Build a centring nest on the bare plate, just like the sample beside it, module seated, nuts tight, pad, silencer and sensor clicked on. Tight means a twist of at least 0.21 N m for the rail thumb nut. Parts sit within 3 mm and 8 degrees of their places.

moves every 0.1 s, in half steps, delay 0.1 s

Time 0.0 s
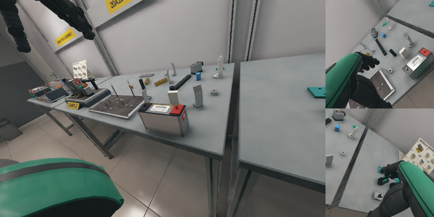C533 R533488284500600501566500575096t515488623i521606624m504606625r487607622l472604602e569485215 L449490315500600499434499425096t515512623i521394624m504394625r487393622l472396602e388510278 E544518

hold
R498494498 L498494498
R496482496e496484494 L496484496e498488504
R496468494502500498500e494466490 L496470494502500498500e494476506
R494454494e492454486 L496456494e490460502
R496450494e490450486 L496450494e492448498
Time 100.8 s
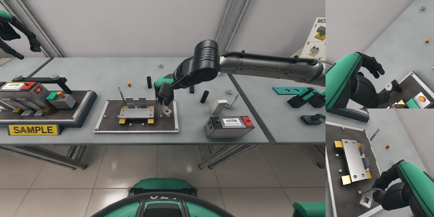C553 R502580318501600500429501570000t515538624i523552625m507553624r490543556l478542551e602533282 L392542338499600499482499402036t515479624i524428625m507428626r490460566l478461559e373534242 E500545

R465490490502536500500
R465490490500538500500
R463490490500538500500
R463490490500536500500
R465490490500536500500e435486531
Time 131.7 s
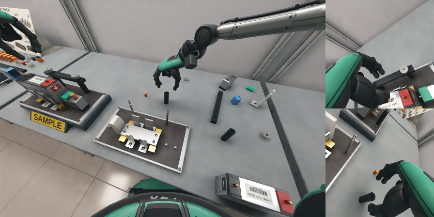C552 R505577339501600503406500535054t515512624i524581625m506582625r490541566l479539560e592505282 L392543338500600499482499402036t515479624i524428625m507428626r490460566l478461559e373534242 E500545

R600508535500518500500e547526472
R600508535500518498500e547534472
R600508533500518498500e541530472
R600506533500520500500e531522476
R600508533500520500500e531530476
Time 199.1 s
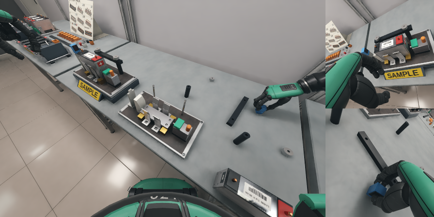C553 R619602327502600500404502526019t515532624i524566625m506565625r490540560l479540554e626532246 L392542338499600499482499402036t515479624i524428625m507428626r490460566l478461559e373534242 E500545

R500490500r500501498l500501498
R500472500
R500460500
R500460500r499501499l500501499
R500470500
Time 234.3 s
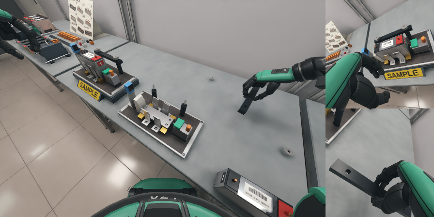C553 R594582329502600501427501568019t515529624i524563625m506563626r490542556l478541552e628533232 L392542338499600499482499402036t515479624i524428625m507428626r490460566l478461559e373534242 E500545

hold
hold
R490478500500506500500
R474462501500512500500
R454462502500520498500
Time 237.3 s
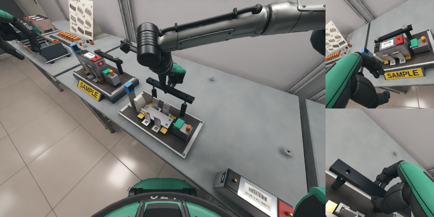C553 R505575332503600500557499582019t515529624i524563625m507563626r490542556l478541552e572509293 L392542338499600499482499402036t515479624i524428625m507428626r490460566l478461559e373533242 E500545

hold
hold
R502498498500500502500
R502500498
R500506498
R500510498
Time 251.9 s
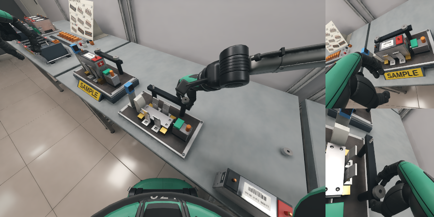C553 R522580320502600503450499587037t515521624i524573625m506573625r490540566l478539559e608505269 L392542338499600499482499402036t515479624i524428625m507428626r490460566l478461559e373534242 E500545

R502498502500426504500
R502498504500430504500e522552495
R502500504500426504500e516570509
R504502502500420502500e505576522 Le500500500
R504500502500416502500
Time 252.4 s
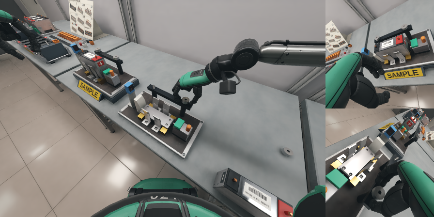C553 R522580320500600504406499533037t515521624i524573625m506573625r490540566l478539559e615517266 L392542338499600499482499402036t515479624i524428625m507428626r490460566l478461559e373534242 E500545

R502502500498406502500
R500500500498398502500
R500500502500394500500
R500498502500392500500e429504571
R500498502500392500500
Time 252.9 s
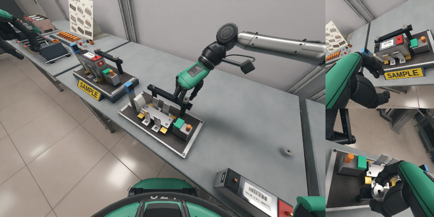C553 R523580320497600502417499445037t515521624i524573625m506573625r490540566l478539559e606527278 L392542338499600499482499402036t515479624i524428625m507428626r490460566l478461559e373533242 E500545

R498498502500394500500e419498562
R498502500500394498500e417490554
R500500502500394498500
R500498502500394498500e424474534
R500500500500400498500e431456523
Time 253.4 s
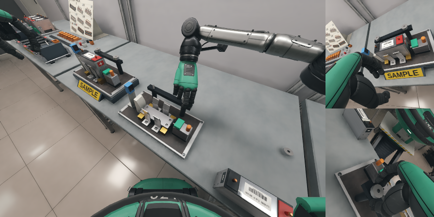C553 R522580320496600498501498400037t515521624i524573625m506573625r490540566l478539559e585527292 L392542338499600499482499402036t515479624i524428625m507428626r490460566l478461559e373533242 E500545

R500498500502438496500
R500498500502478496500
R502500500500496498500
hold
Rt500503500i500497500m500498500
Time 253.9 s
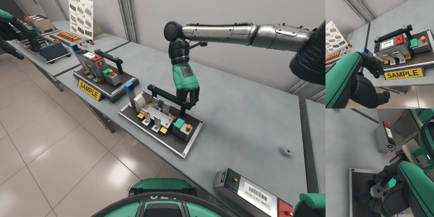C553 R522580320498600497539498408037t515521624i524573625m506573625r490540566l478539559e576521295 L392542338499600499482499402036t515479624i524428625m507428626r490460566l478461559e373533242 E500545

Rt500505500i500495500m500495500
R500498500i500495500
Rt500504500i500495500m500495500
Rt500504500i500495500m500495500
Rt499500500i500499500m500501500
Rt500505499i499498499m500499499r500500499l501500499
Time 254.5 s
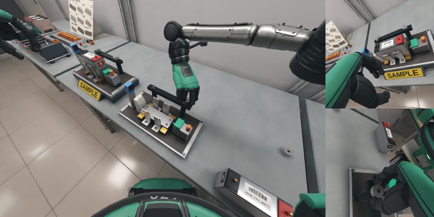C553 R522580320498600497538498408025t515527625i524566626m506566625r490540566l478539559e576521295 L392542338499600499482499402036t515479624i524428625m507428626r490460566l478461559e373533242 E500545

Rt501510497i499496498m500497498r500500497l501500497
R500500500500506500500t501509498
R500500498500542500500t501506498i500496499r500500497l501500497e520498493
R500500498500582500500t501507498i499495499r500500497l501500498
R502498498500598500500t501509498i499494499m500496499l501500498e563504473
R502498498500602500500t501510498r500500497l500500498
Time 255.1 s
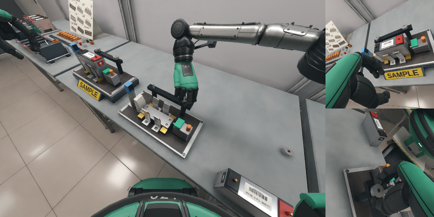C553 R522580320498600498508499400023t515528624i524566625m506566624r490540562l479539556e580521294 L392542338500600499482499402036t515479624i524428625m507428626r490460566l478461559e373533242 E500545

R500500496498602500500t502512497i499494498m500496499l500500498e574496456
R500500496498602500500t502514496i499493498m500495498r500501497l500500498
R500500496500602500500t503516495i499493498l500501498
R500500496500602500500m500495498e573494434
R500498496500600500500r500501499l500501499
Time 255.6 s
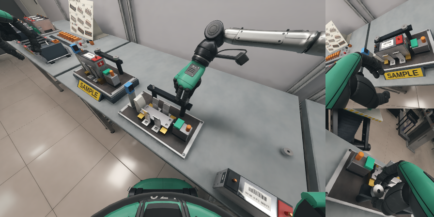C553 R522580320498600501423499436022t514528624i524565625m506565624r490540558l479540553e600521282 L392543338500600499482499402036t515479624i524428625m507428626r490460566l478461559e373533242 E500545

R498498496500600500500t504516496l500501499e551480433 Le500502500
R498500496500594500500
R498500496500588502500r499501499l500501499e524468453
R496500496500580500500
R496500496500572500500
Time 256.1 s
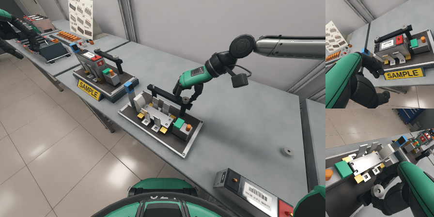C553 R523580321499600502402499521022t514528624i524565625m506565624r490541557l478541551e613515267 L392542338499600499482499402036t515479624i524428625m507428626r490460566l478461559e373533242 E500545

R496500496500568498500e501480488
R496500494500570496500t506516496r500501500e500504502
R498500496500576496500e499526516
R498500498502582498500e487522531
R498500498502592496500t508515496m499493498
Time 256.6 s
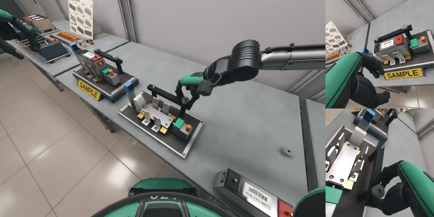C553 R522580320501600502432499573022t512529624i524565625m506566624r490542556l478542551e614513265 L392542338499600499482499402036t515479624i524428625m507428626r490460566l478461559e373533242 E500545

R496500498500598496500
R496500500500602496500t506514496i498491498e421468574
R496500500500602496500
R496500500500602494500e399468567
R496500500500602494500
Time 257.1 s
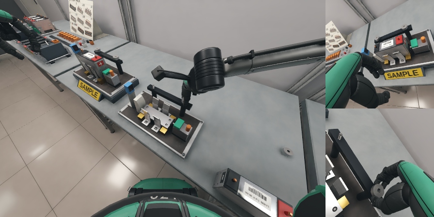C553 R522580321501600500524499597021t516529624i524566625m505565624r490543556l478542551e598509281 L392542338499600499482499402036t515479624i524428625m507428626r490460566l478461559e373533242 E500545

R496500502500602494500e412492548
R498500502500602496500t502514495m501495498e411478532
R498500502500602496500e411458516
R498498502498602496500e416460508
R500498502498602498500e442486509
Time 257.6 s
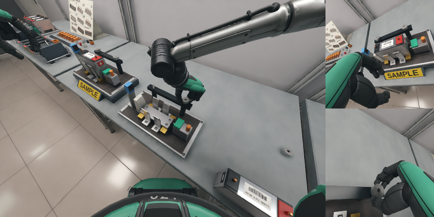C553 R522580321502600499593499537022t516529624i524566625m506565624r490543556l478542551e573502290 L392542338499600499482499402036t515479624i524428625m507428626r490460566l478461559e373533242 E500545

R500498502500592498500e458494506
R500498500500554498500
R500498500500518500500
hold
hold
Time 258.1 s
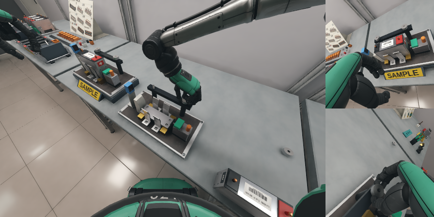C553 R522580320501600497597498475022t516529623i524566625m506565624r490543556l478542551e564500291 L392542338499600499482499402036t515479624i524428625m507428626r490460566l478461559e373533242 E500545

R500498500500496500500t501510498i499494498m500496499
R500498500500494500500t500503500i500498500m500499500
R500498500500492500500t500499500i500501500m500501500
R500500500500490500500t500499500i500501500m500501500e498492496
R500500500500484500500t500498500i500502500m500502500
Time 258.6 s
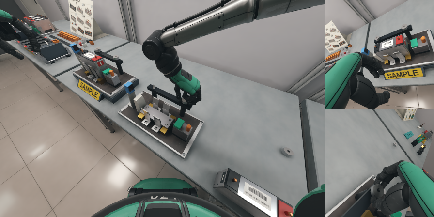C553 R522580320501600497598498479024t516528624i524567626m506566625r490543556l478542551e564500291 L392542338499600499482499402036t515479624i524428625m507428626r490460566l478461559e373533242 E500545

R500500500500472500500t500498500i500502500m500502500
R500500500500442500500t500496500i500504500m500504500
R500498500500412502500i500504500m500503500r500499502l500499501e527474479
R500498498500396502500t499497500r500499504l501497503
R500498498500394500500t499498500m500501500l500499504
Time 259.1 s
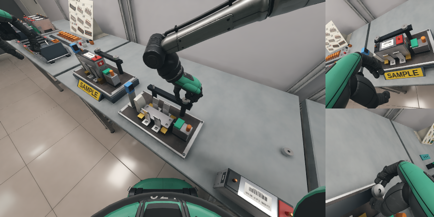C553 R522580321502600498597499522032t516524624i524571626m506571625r490542557l478542551e567496288 L392542338500600499482499402036t515479624i524428625m507428626r490460566l478461559e373533242 E500545

R500498498502394502500r500499506l501499503e564484465
R500500498500394502500r500499505l501499505
R502500496500394502500i499500500m500501501r500499505e586502452
R502500498500394502500r500500502l500500504
R500500498500394504500r500500501e614556446
